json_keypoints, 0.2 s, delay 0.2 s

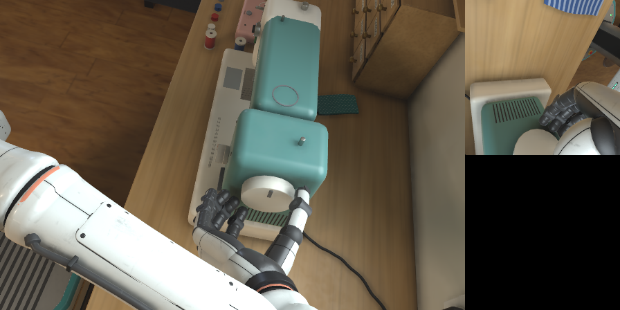R 731 28 225, 19 96 -22, -66 -4 -75, 99, tips 21 6 177, 29 126 178, 5 127 178, -17 127 173, -39 129 154. Camera 645 -261 797, 2 54 -84, 97 19 15
{"arm": {"points": [708.1, -86.2, 252.1, 770.5, 30.9, 270.2, 692.1, 25.9, 180.4], "thumb": [21.3, 5.9, 177.0], "index": [29.5, 126.1, 178.4], "middle": [5.2, 126.9, 178.1], "ring": [-17.4, 127.4, 172.7], "little": [-39.1, 129.0, 154.0]}}

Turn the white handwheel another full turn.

{"arm": {"points": [709.1, -85.2, 249.1, 769.9, 32.2, 269.5, 691.8, 28.5, 180.7], "thumb": [21.3, 6.9, 177.0], "index": [29.5, 126.3, 178.5], "middle": [5.2, 125.5, 178.2], "ring": [-17.4, 126.0, 172.7], "little": [-39.1, 125.5, 154.5]}}
